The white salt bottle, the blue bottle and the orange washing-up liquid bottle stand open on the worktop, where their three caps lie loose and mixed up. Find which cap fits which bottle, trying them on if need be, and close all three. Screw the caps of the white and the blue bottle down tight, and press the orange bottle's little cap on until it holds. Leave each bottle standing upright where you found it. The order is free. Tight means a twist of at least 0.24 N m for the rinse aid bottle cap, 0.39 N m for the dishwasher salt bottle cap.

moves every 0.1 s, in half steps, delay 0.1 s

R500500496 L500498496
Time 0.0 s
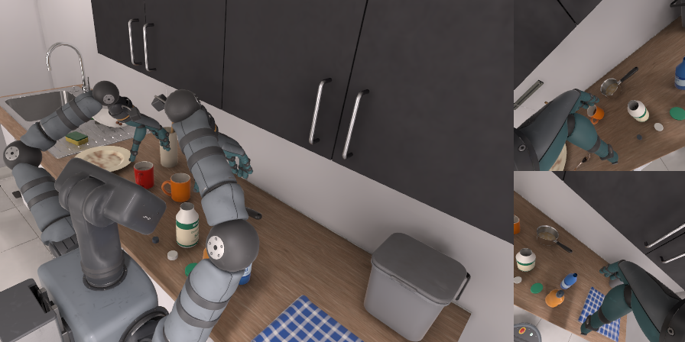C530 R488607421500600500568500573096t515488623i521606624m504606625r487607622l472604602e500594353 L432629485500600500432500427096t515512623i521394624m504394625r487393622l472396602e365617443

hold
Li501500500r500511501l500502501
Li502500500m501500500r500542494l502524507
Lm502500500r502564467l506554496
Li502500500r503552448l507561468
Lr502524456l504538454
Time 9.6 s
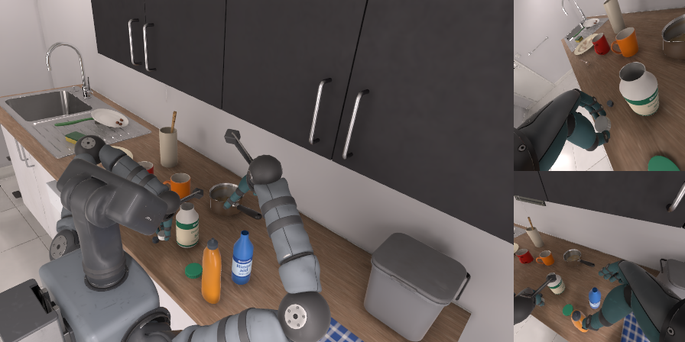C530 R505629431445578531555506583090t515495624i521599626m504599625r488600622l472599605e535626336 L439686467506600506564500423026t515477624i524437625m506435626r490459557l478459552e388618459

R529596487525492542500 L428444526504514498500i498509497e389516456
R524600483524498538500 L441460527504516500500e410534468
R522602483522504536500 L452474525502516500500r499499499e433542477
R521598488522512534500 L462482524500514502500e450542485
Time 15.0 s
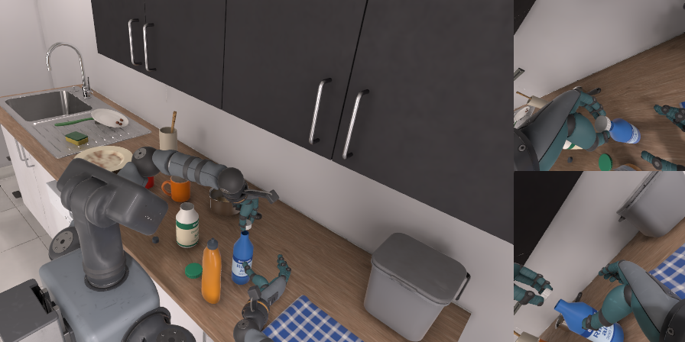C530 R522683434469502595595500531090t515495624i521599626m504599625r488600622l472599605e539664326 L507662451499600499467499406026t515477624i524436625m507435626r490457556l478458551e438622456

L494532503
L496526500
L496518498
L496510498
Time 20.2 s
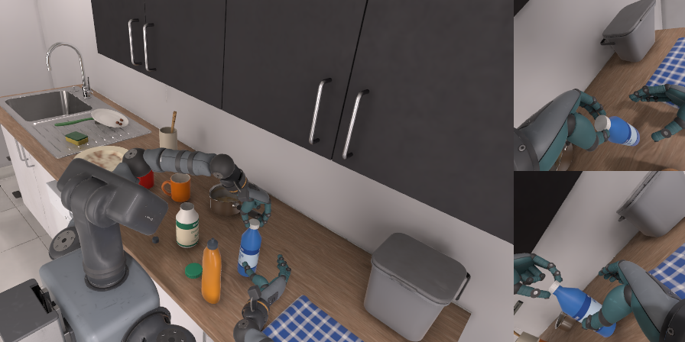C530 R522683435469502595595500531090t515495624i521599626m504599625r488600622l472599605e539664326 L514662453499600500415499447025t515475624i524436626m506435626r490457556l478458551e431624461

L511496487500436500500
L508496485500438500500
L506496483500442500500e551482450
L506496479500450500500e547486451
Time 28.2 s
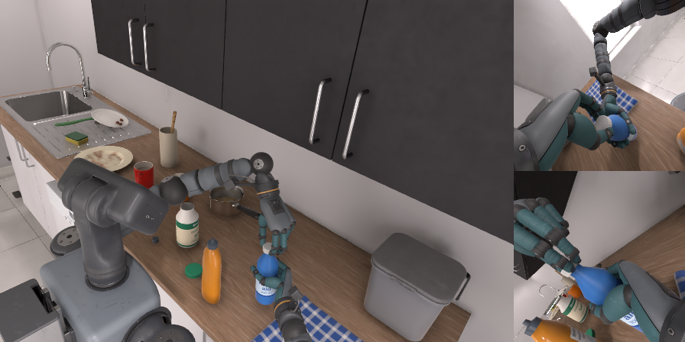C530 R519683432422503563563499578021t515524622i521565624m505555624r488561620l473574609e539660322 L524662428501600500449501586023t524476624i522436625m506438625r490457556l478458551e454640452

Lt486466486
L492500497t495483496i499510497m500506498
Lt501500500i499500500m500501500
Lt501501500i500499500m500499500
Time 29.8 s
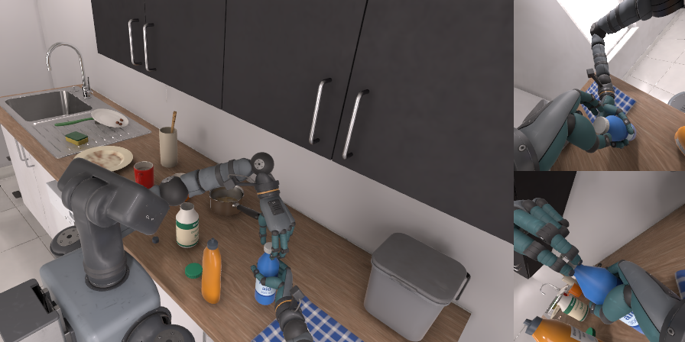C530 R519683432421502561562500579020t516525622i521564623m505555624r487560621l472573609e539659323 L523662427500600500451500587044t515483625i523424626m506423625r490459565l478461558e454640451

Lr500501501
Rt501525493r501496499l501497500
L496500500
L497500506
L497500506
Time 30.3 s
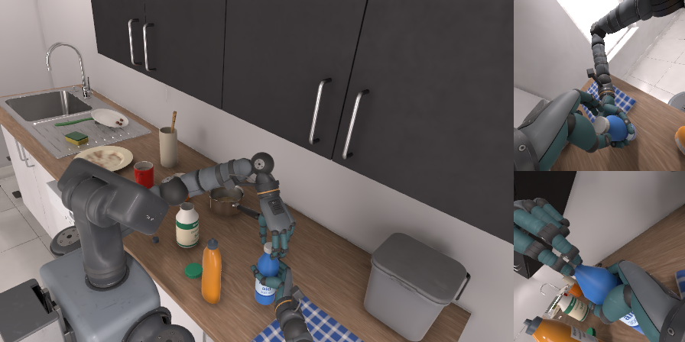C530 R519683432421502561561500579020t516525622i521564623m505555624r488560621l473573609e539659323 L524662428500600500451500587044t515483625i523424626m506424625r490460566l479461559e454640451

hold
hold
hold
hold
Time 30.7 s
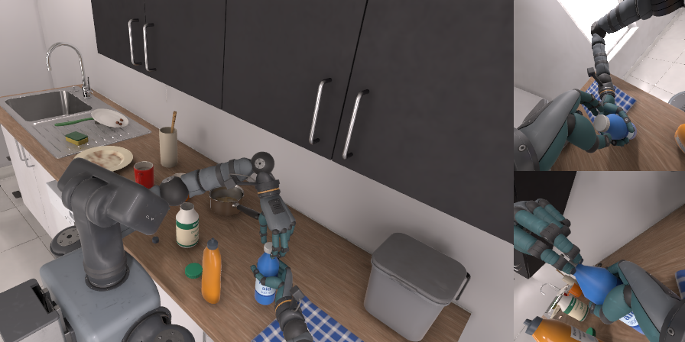C530 R519683432421502561561500579020t517525622i521564623m505555624r488560621l473573609e539659323 L524662428500600500451500587044t515483625i523424626m506424625r490460566l479461559e455640451

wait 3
Rt499525494i499489498l502498500 Lt500495500i500506500m500505500
hold
Lt500495500i500506500m500505500
Lt500495500i500506500m500505500
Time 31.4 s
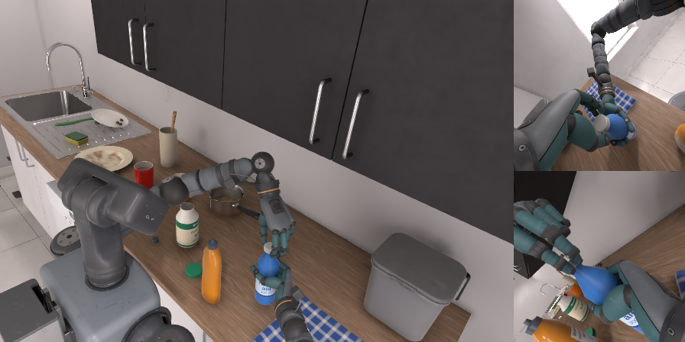C530 R519683432421502561561500579021t516524623i521565624m505555624r488560621l473573609e539659323 L524662428500600500451500587035t515479625i523429626m506428625r490460566l479461559e455640451

Li500506500m500505500
Lt500495500i500506500m500505500
Lt499500500i500501500m500505500
L494500499t500487497i499507498m500505498r500500499
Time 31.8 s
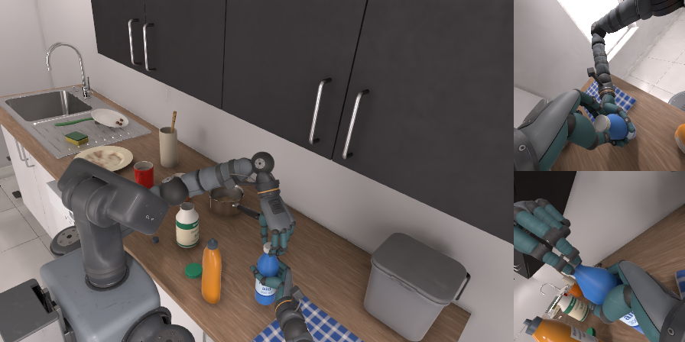C530 R519683432421502561562500579021t516524623i521565624m505555624r488560621l473573609e539659323 L524662428500600500451500587029t515477625i524434626m506432626r490460566l479461559e455640451

Lt502474492i498513496m500510496r500500497l500500497
Ri500488496l501499500 Lt503469489i498515495m500512494
Lt502476492i499512496m500510496r500500497l501500497
Li499513496r500500497l501499498
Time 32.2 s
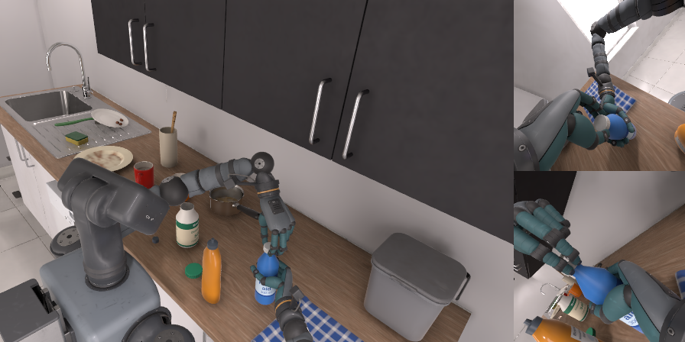C530 R519683432421502561561500579021t516524623i521565624m505555624r488560621l473574609e539659323 L523662428500600500451500587025t515474624i524435626m506433625r490460563l479460557e454640451

Lt502477493l501499498
Lt502476492m500511495r500500497l500500498
Lt503472491i497515495m500513495r500499497l500500498
Rt500513497i500495499m500496498r500498499l500499500 Lt503467488i497518494m499515494l500500498
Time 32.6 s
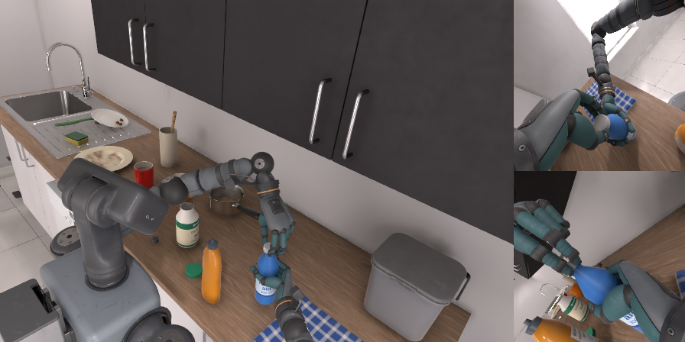C530 R519683432421502562562500579021t515524623i521564623m505555624r488560621l473574609e539659323 L524662428500600500451500587025t516474624i525435626m506433625r490460560l479460554e454640451

Rt501500500i500499500m500499500r500499500l500499500 Lr500499498l500499498
Rt500499500i500501500m500501500r500501500l500501500 Lr500499498l500499498
Rt500499500i500501500m500501500r500502500l500502500
Ri500501500m500502500r500503500l500503500
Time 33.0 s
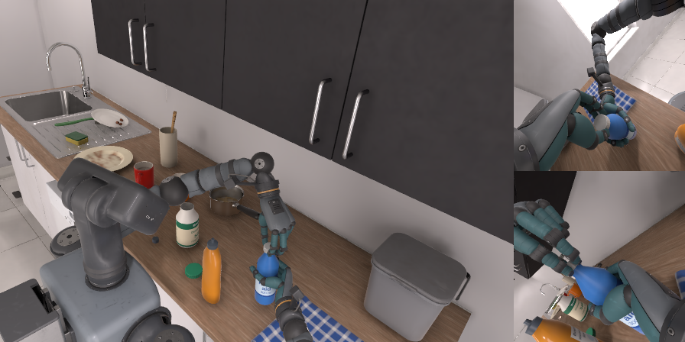C530 R519683432421502562562500579027t516520623i521566624m505557625r488562621l473574609e539659323 L523662428500600500451500587025t515474624i525435626m505434625r490459557l478459552e454640451

Rt499500500i500502500m500502500r500503500l501503500 Lr500499499
Rt499493501i500510501m500512500r500511500l500508500
Rt500484501i500520501m500528499r500518501l499517498
Rt500477501i500524501m500530500r500523501l499516498 Lr499499499
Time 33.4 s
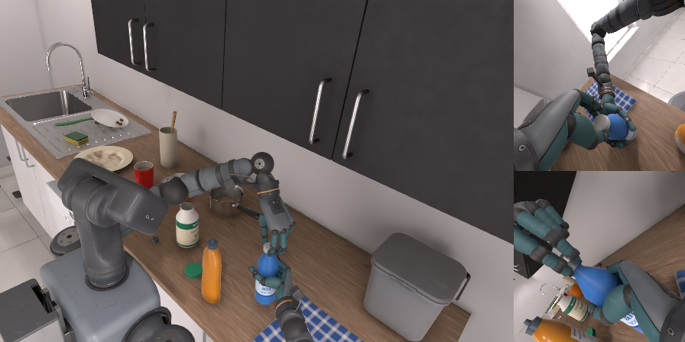C530 R519683432421502561561500579038t515516624i521573625m505564625r488569621l473582609e539659323 L523662428500600500451500587025t515474624i525435626m505433625r490458556l478459551e454640451

Rt500480500i500520500m500520500r500518501l501512497
Rt500483499i500516500m499518500r500517500l501509496
Rt500491499m499513500r500514499l500508496 Lt505468487i496518493r500499500
Rt500497500i500503500r500510499l499506497
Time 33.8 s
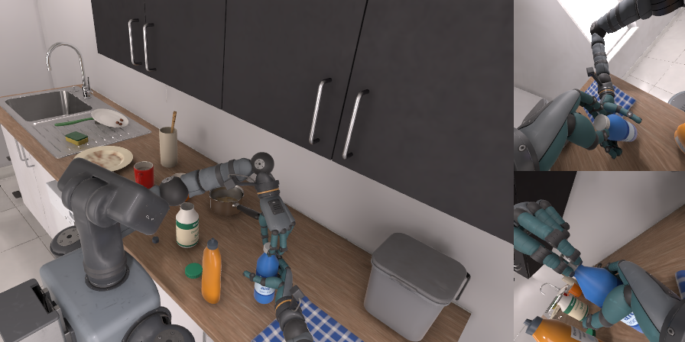C530 R519683432421502561561500579092t515491624i521600625m504595625r488594622l473597606e539659323 L523662428500600500451500587025t514474624i525435626m505433625r490457556l478459551e454640451

Rt500502501l499503499
Rt500503501 L490496503
L479496512
L466498522
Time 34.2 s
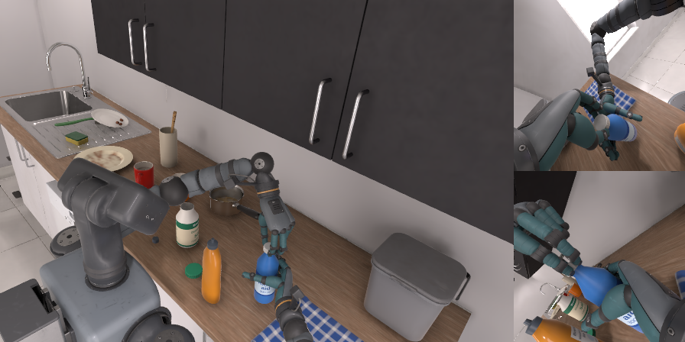C530 R519683432421502561561500579094t515492624i521600625m504601625r488601621l472601604e539659323 L523662429500600500451500587025t515474624i524435626m505433625r490457556l478459551e453640453

L457500529e469504530
L453500533e465502530
L450498536
L451496533500496500500
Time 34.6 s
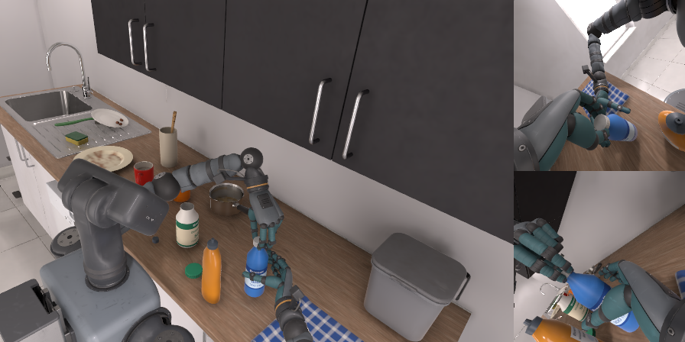C530 R518683433421502561561500579094t515492624i521601625m504601625r488601621l472600605e539659323 L514662436500600500451500587025t515474624i524435626m505433625r490457556l478459551e444642461

L455498531500488500500
L465498526500474500500
L478498519500454500500
L486498516500442500500
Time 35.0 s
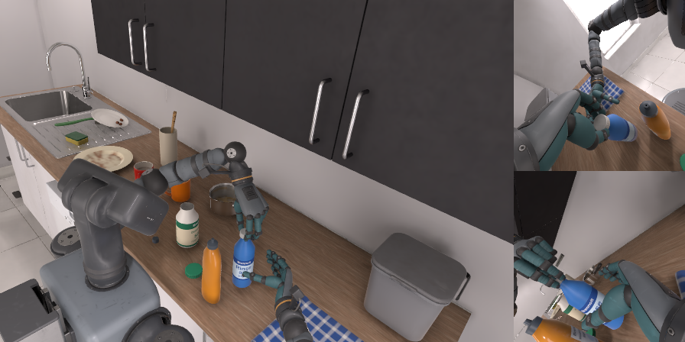C530 R519683433421502561561500579094t515492624i521601625m504601625r488601621l472600605e539659323 L506662443501600500438500578025t515474624i524435626m505433625r490457556l478459551e433643467

L488496517500438500500
L490496519500438500500e455486513
L490496519498438500500e461480508
L492498519498436500500
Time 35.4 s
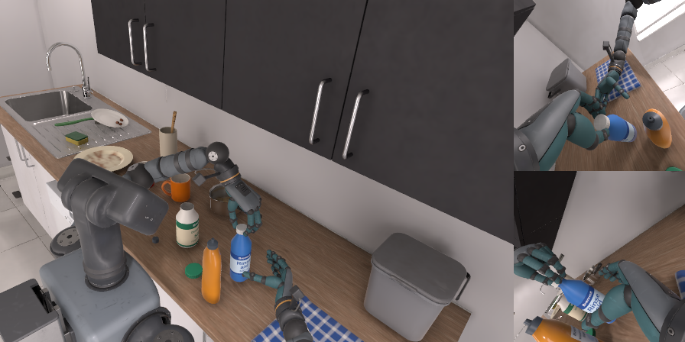C530 R519683432421502561561500579094t515492624i521601625m504601625r488601621l472600605e539659323 L504662447500600500409500541025t515474624i524435626m505433625r490457556l478459551e423640470

L492498519500436500500
L494496519500438500500
L496498519500438500500
L498498514500438500500
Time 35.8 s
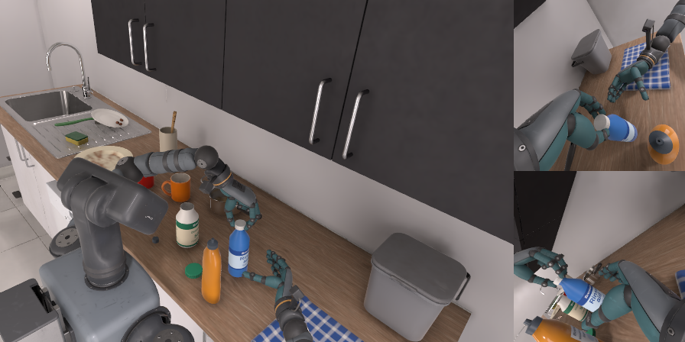C530 R518683433421502561561500579094t515492624i521601625m504601625r488601621l472600605e539659323 L503662451500600500400500494025t515474624i524435626m505433625r490457556l478459551e419636470

L497498510500438498500e509470487
L499500508500436500500
L501500508500436500500
L502500504500438500500
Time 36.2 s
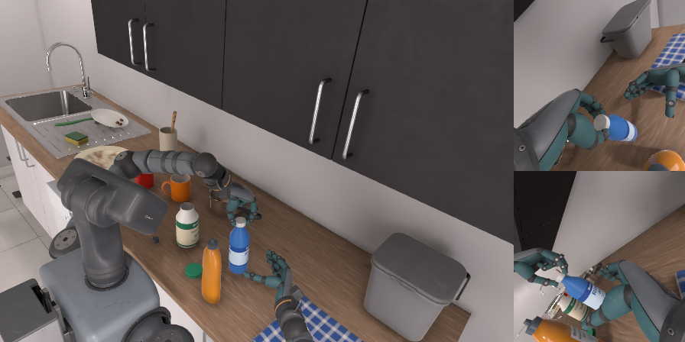C530 R518683433421502561561500579094t515492624i521601625m504601625r488601621l472600605e539659323 L503662454500600500415500448025t515474624i524435626m505433625r490457556l478459551e422630467

L502500502500438500500
L502502500500438500500
L502500496500438498500
L503502494500436498500e550476462
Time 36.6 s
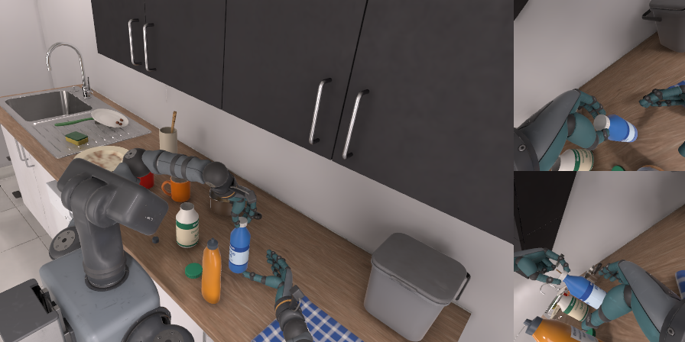C530 R519683432421502561561500579094t515492624i521601625m504601625r488601621l472600605e539659323 L504663454500600500448500414025t516474624i524435626m505433625r490457556l478459551e432625461

L503502492500438500500e547464451
L503502492500438500500e544460443
L501504492500438500500e546468441
L499502494500438500500e546480443
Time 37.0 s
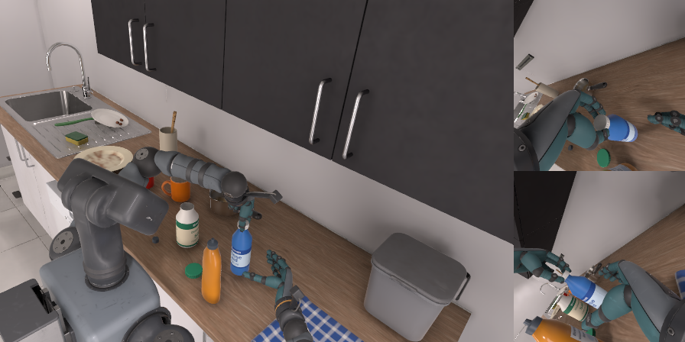C530 R519683432421502561561500579094t515492624i521601625m504601625r488601621l472600605e539659323 L506664453500600500494500400025t516474624i524435626m505433625r490457556l478459551e442617449

R496500500 L499502494500440498500
L500510496500452498500
L498524498500474500500
L496528500500490500500
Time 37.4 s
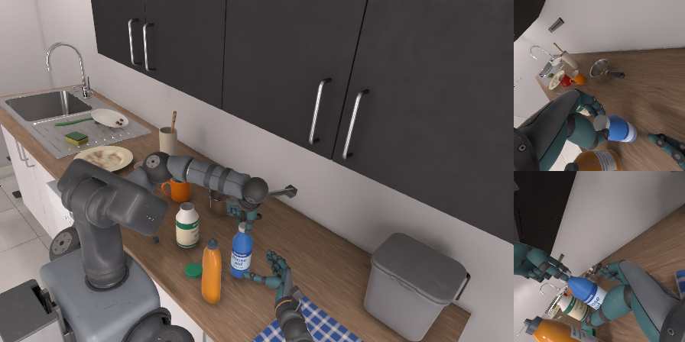C530 R519683432421502561562500579094t515492624i521601625m504601625r488601621l472600605e539659323 L507666452500600500534500406025t516474624i524435626m505433625r490457556l478459551e449619443

L494524501
L494516499
hold
L498502498
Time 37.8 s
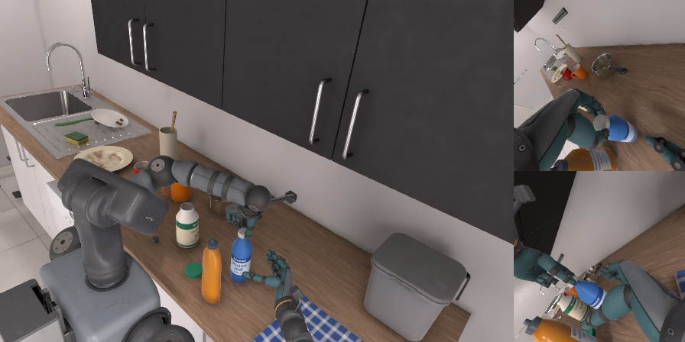C530 R518683432421502561561500579094t515492624i521601625m504601625r488601621l472600605e539659323 L506671452501600500536500407025t516473624i524434626m505433625r490457556l478459551e450620444

Lt504469489i497520493m500516493
hold
hold
hold
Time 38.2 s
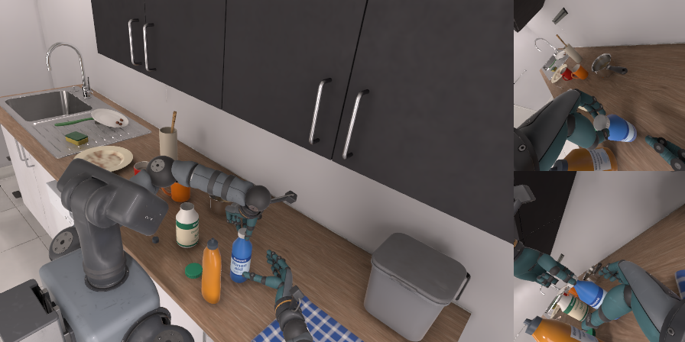C530 R519683432421502561561500579094t515492624i521601625m504601625r488601621l472600605e539659323 L506671452501600500536500407025t516474624i524435626m505434625r490457556l478459551e450620444

hold
hold
hold
hold
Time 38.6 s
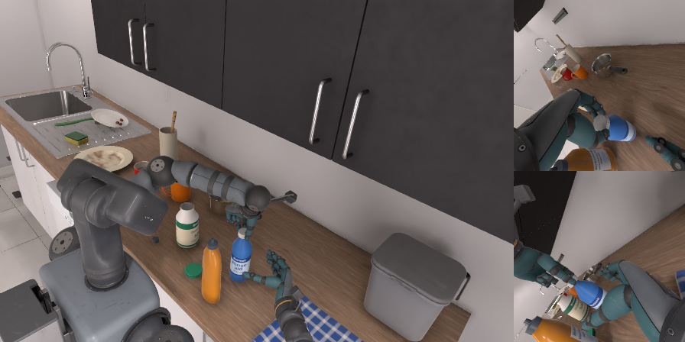C530 R519683432421502561561500579094t515492624i521601625m504601625r488601621l472600605e539659323 L506671452501600500536500407025t516474624i524435626m505434625r490457556l478459551e450620444

Lt504468488m501514494
Lt502483495i498510497m500507497
Lt499500500i499500500m499500500
Lt500501500i500499500m499499500
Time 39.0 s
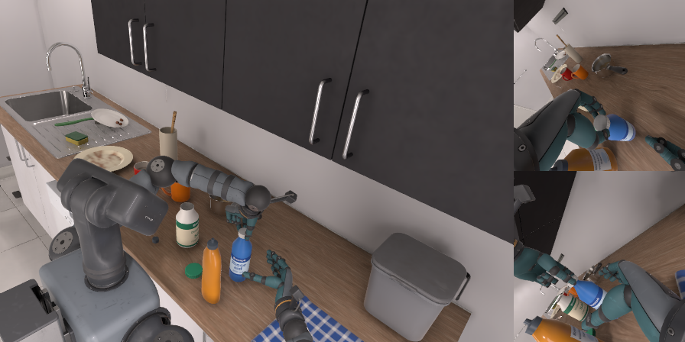C530 R519683432421502561561500579094t515492624i521601625m504601625r488601621l472600605e539659323 L506671452501600501536500407026t516475624i524435626m506433625r490457556l478459551e450620444

Lt500501500i500498500m500499500
Lt501501500i500498500m500498500
Lt500502500i500498500m500498500
Lt500508500i500491500m500491501r500502503l500500502
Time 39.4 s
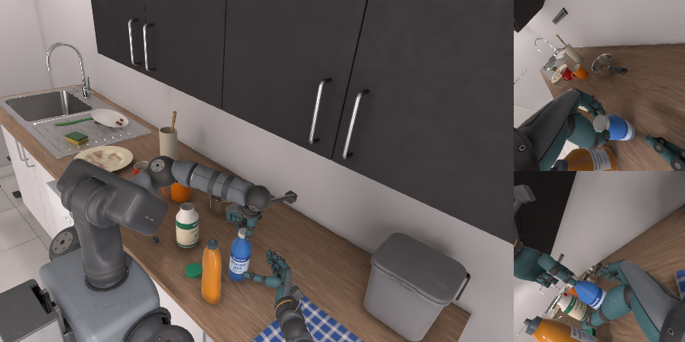C530 R519683432421502561561500579094t515492624i521601625m504601625r488601621l472600605e539659323 L506671452500600500536500407030t516477624i524432626m505431625r490457556l478459551e450620444

Lt500511500i500486500m501483500r500503504l500501503
Lt500514500i500483500m501478500r500502507l501502506
Lt500514500i500485500m501481499
Lm500491500r500500504l500500503
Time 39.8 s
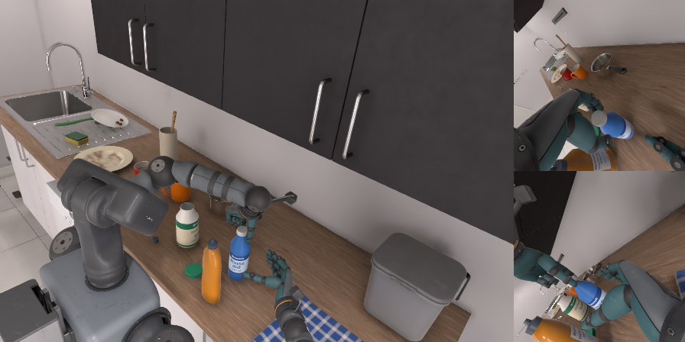C530 R519683432421502561561500579094t515492624i521601625m504601625r488601621l472600605e539659323 L506671452500600500536500407061t515490625i524416626m506411625r490460562l478460556e450620444

Lm500500501r500500502l500500502
Lm500504501r500500502l500500502
Lr500500502
L496492500
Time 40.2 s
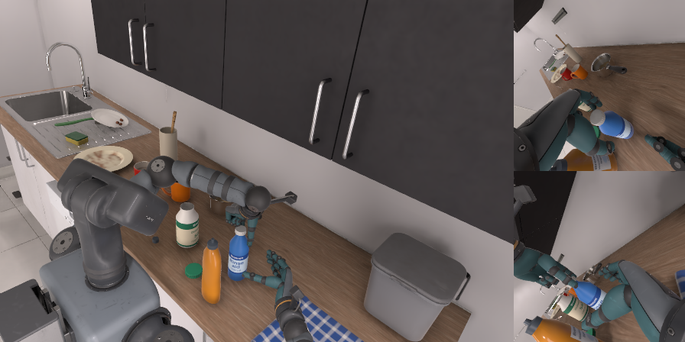C530 R519683432421502561562500579094t515492624i521601625m504601625r488601621l472600605e539659323 L506671452500600500536500407073t515497624i524410626m506409626r490460565l478461559e450620444

L496480500
L494466501498506500500t500499500
L492456503494518501500e482478498
L481454512490532499500e459466511
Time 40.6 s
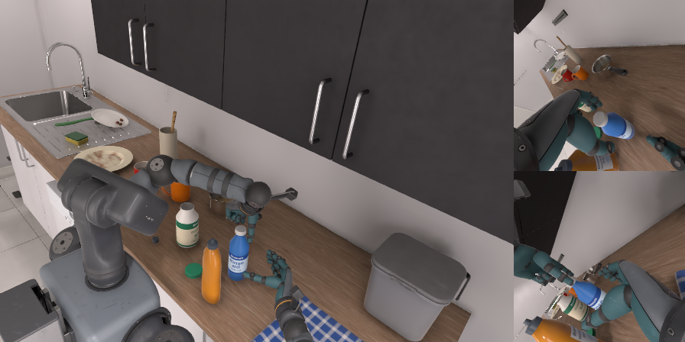C530 R519683432421502561561500579094t515492624i521601625m504601625r488601621l472600605e539659323 L506666452500600499532499405073t515497624i524410626m506409626r490460566l478461559e447617444

L462462520486546500500e433472533
L445478528486554502500e417488553
L435498529488556501500
L430518526492554503500
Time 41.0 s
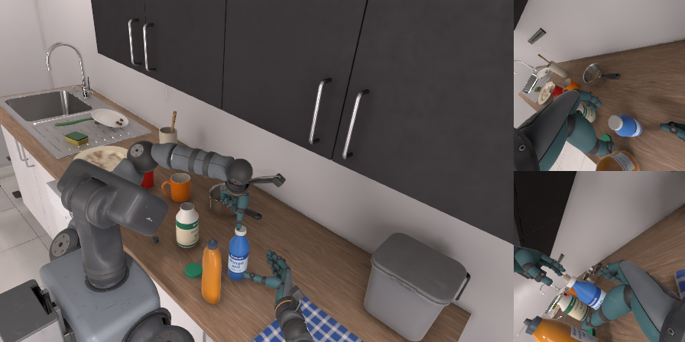C530 R518683432421502561561500579094t515492624i521601625m504601625r488601621l472600605e539659323 L497659456497599489497489401072t515497624i524410626m506409626r490460566l478461559e429613454

L428536520494554503500
L429554512496554502500
L432570503500552500500
L441580496502550498500
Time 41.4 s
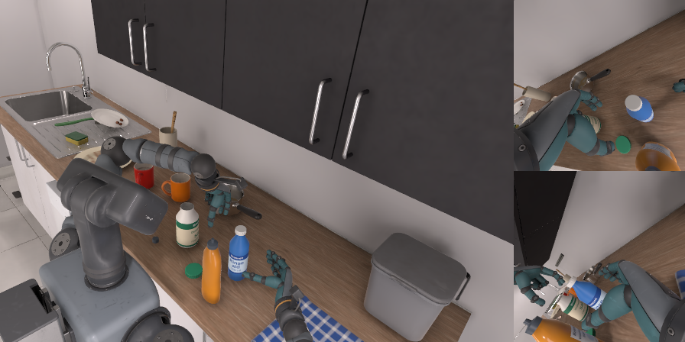C530 R518683432421502561561500579094t515492624i521601625m504601625r488601621l472600605e539659323 L482669460491599488457486411072t515497624i524410626m506409626r490460566l478461559e408623465

L450588487504550498500
L460590480504548496500
L467592475503546494500
L475584477505544491500
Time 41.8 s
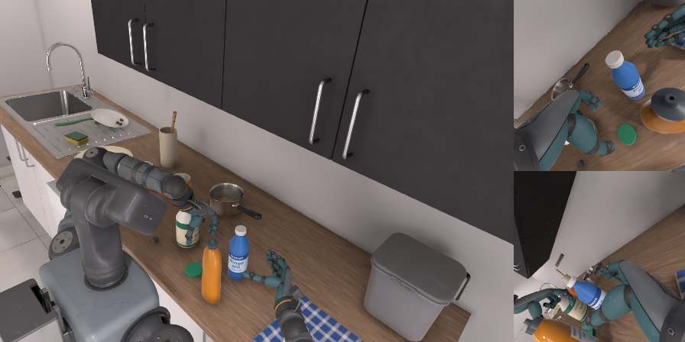C530 R518683433421503561561500579094t515492624i521601625m504601625r488601621l472600605e539659323 L472688458491599495426490433072t515497624i524410626m506409626r490460566l478461559e394637470

L484572480505540489500
L488554485503534490500
L493536493501526492500
L496520496501516494500
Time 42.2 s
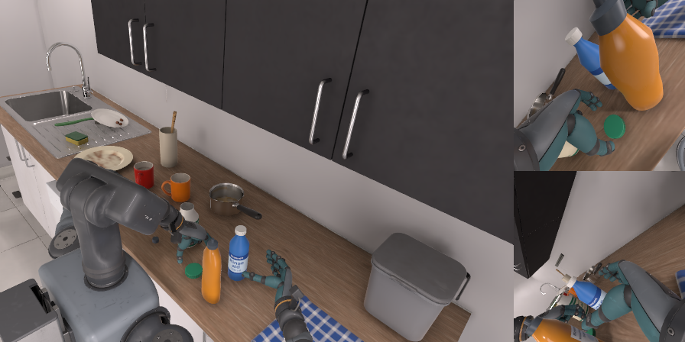C530 R518683433421503561561500579094t515492624i521601625m504601625r488601621l472600605e539659323 L469703454497600499410497457072t515497624i524410626m506410626r490460566l478461559e385647470

L498508498
hold
hold
L498498498500500500500
